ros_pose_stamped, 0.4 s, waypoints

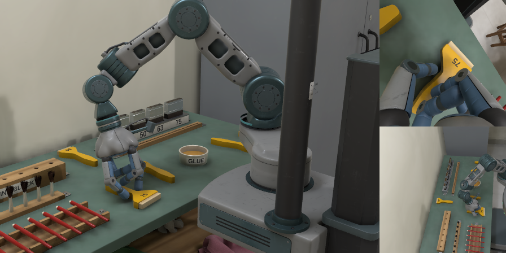R 381 175 22, -37 -5 -93, -13 99 0, 29, tips 0 -26 158, -15 0 128, 0 22 158, 23 0 97. Base. Camera -534 1012 615, 62 -72 -33, -75 -66 2
pose: {position: {x: 0.3806, y: 0.1750, z: 0.0224}, orientation: {x: 0.063, y: -0.979, z: 0.013, w: 0.191}}
gripper: {position: 0.0292}
thumb: {thumb_x: 0.0000, thumb_y: -0.0263, thumb_z: 0.1580}
index: {index_x: -0.0151, index_y: 0.0000, index_z: 0.1283}
middle: {middle_x: 0.0000, middle_y: 0.0218, middle_z: 0.1576}
ring: {ring_x: 0.0229, ring_y: 0.0000, ring_z: 0.0967}
base: {forward: 0.0000, left: 0.0000, turn_left: 0.000}

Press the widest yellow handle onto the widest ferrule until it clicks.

pose: {position: {x: 0.3807, y: 0.1753, z: 0.0222}, orientation: {x: 0.066, y: -0.980, z: 0.013, w: 0.189}}
gripper: {position: 0.0107}
thumb: {thumb_x: 0.0000, thumb_y: -0.0138, thumb_z: 0.1580}
index: {index_x: -0.0184, index_y: 0.0000, index_z: 0.1250}
middle: {middle_x: 0.0000, middle_y: 0.0138, middle_z: 0.1586}
ring: {ring_x: 0.0236, ring_y: 0.0000, ring_z: 0.0985}
base: {forward: 0.0000, left: 0.0000, turn_left: 0.001}
